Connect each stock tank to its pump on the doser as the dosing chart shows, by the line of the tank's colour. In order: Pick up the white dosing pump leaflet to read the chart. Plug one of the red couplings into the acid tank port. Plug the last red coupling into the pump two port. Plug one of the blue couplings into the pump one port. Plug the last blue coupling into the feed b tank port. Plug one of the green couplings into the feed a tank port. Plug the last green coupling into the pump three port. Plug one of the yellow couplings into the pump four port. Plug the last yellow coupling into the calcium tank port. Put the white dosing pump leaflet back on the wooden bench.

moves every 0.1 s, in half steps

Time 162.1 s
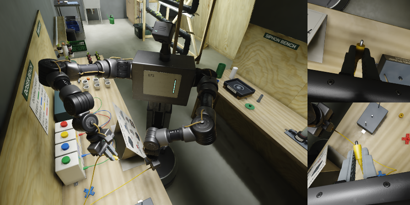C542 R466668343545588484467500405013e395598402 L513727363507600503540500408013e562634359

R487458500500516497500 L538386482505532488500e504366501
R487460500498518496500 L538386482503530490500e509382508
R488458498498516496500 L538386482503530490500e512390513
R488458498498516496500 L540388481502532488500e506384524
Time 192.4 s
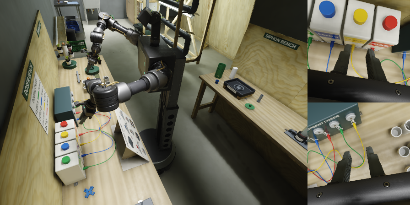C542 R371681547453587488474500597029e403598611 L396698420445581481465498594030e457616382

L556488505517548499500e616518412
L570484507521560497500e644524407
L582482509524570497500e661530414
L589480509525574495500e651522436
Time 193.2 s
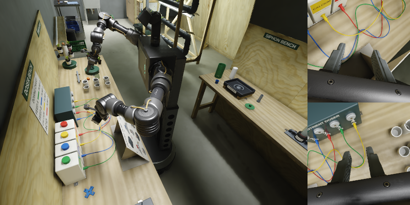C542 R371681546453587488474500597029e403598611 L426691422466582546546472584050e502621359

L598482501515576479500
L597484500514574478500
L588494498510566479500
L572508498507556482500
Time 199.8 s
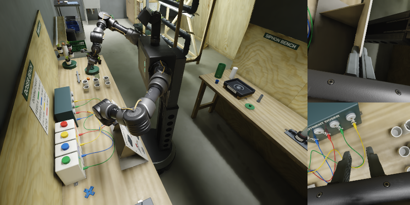C542 R371681546453587488474500597029e403598611 L455702431523577559582452532003e490624362

L457472482500510500500
L446482478500512500500
L441492477500512500500
L444498476498512499500
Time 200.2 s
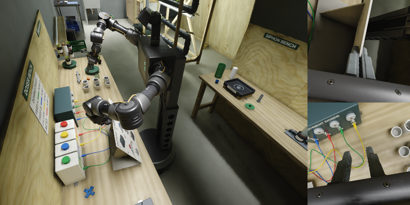C542 R371681546453587488474500597029e403598611 L446698428528577558584451525003e481620365

L454506480498510499500
L469514487500506500500
L484522494500502500500
L494526498
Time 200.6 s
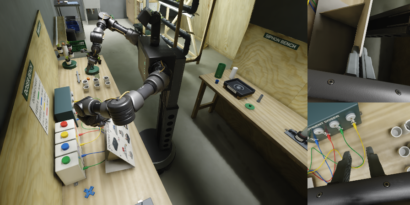C542 R371681546453587488474500597029e403598611 L439701425530577556585451521003e474619369

L500526497
L501524498
L500520500
L500514503
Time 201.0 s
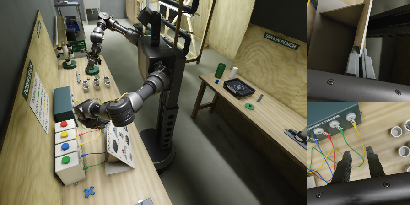C542 R371681546453587488474500597029e403598611 L438706425530577556585451521003e472622370

hold
L502504501
hold
hold
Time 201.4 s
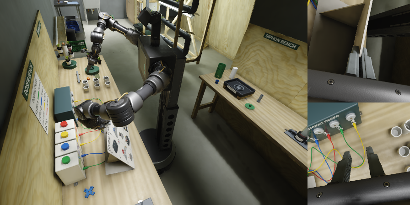C542 R371681547453587488474500597029e403598611 L438706425530577556585451521003e472622370

L500506500501502498540
L500506500501502498540
L502504501500500500540
L500500500500498500529
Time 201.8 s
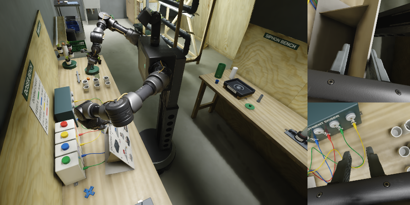C542 R371681546453587488474500597029e403598611 L438707425531577556585451521043e472623370

hold
L500500500500500500500
L500498500
L498494496
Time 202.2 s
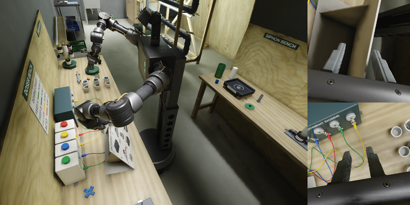C542 R371681546453587488474500597029e403598611 L438707425531577556585451521050e472623370

L495486491
L490474481
L485462474
L482446469
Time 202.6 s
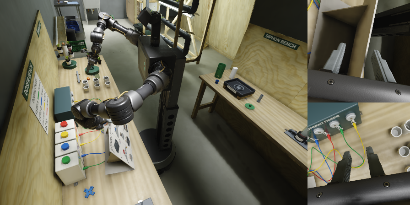C542 R371681546453587488474500597029e403598611 L436701421530577556585451521050e472620370

L480434468500498500479
L476428472499490502500
L474434481498480506500
L468446494497466510500
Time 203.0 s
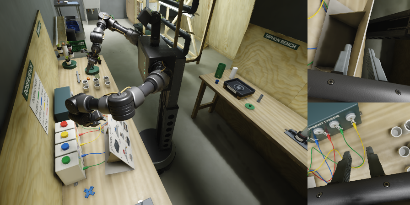C542 R371681547453587488474500597029e403598611 L431688416524578558584453529029e474613370

L465458504494454513500
L458474512491442516500e574512465
L453486515489432519500
L450492516486428520500
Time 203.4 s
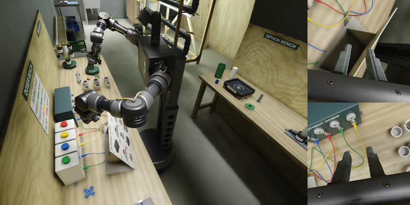C542 R371681546453587488474500597029e403598611 L423684418492583555570465563029e487614363

L450492513485426518500
L450494510482424516500
L451494509478424513500
L454494508478426510500e451476521
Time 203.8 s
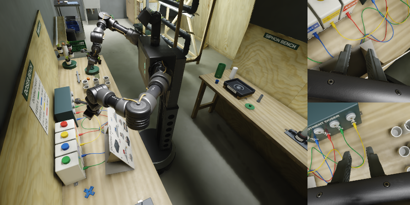C542 R371681546453587488474500597029e403598611 L414683420461586532533481592029e491616362

L455494507478426508500e422462537
L462496505478430505500e404450552
L466494503479436503500
L473494504482448500500
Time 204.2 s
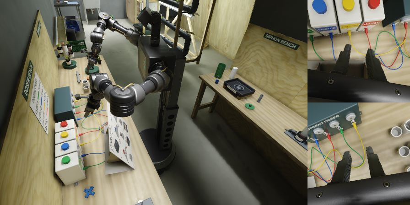C542 R371681547453587488474500597029e403598611 L407682421451587500490495599029e475608370

L480496502487460500500e423452563
L490498499491474498500e451460545
L497500497496486499500e475472526
L500500497498494499500
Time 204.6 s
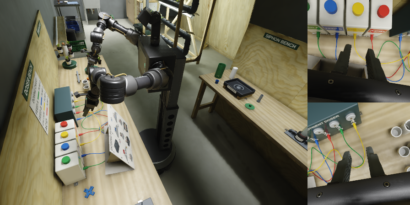C542 R371681547453587488474500597029e403598611 L404681421453587488475500597029e464600380

hold
L500500500
hold
hold
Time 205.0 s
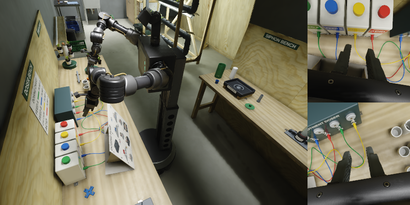C542 R371681546453587488474500597029e403598611 L404681421453587487474500597029e464600380

hold
hold
hold
hold
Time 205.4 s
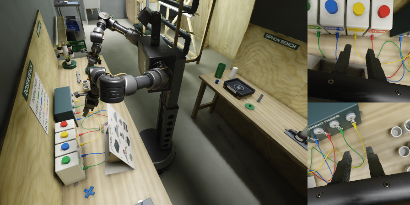C542 R371681546453587488474500597029e403598611 L404681421453587487474500597029e464600380

hold
hold
hold
hold
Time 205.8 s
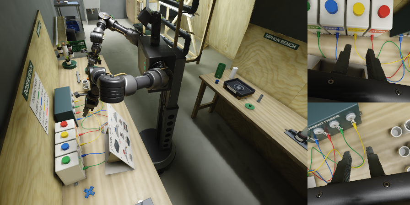C542 R371681546453587488474500597029e403598611 L404681421453587487474500597029e464600380

done
